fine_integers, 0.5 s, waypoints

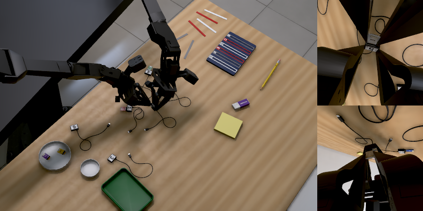R 516 6 64, 72 32 -62, -64 65 -41, 14. L 541 21 40, 8 -47 -88, -65 64 -41, 24. Camera 875 -709 1279, -22 50 -84, 86 51 7
51638,626,6385,-10331,19834,-738,1408,54098,2136,4034,10563,-27610,7441,2398

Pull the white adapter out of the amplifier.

51743,398,6454,-10318,19854,-831,396,54278,1886,4037,10444,-27612,7540,1398
